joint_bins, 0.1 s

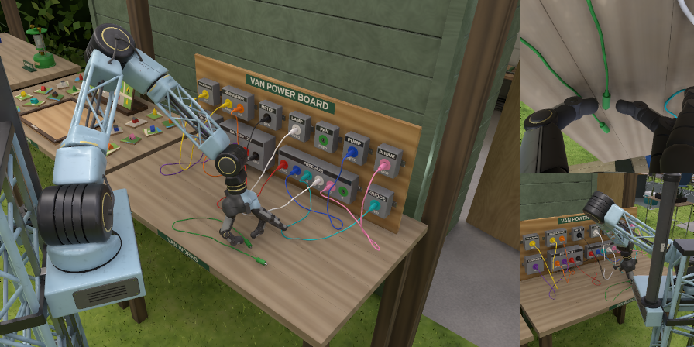R joints -77 60 -59 130 -108 -36 139, 514 157 20, 10 -23 -97, 99 13 7, 27, tips 0 -26 158, 30 125 157, 0 24 160, -30 123 159. Torso joints 536. Base. Camera 178 -888 985, 29 79 -54, 94 -34 1

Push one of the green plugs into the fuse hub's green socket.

130 129 130 127 131 129 126 44 128 128 128 128 128 128 128 128 128 128 128 128 128 128 128 128
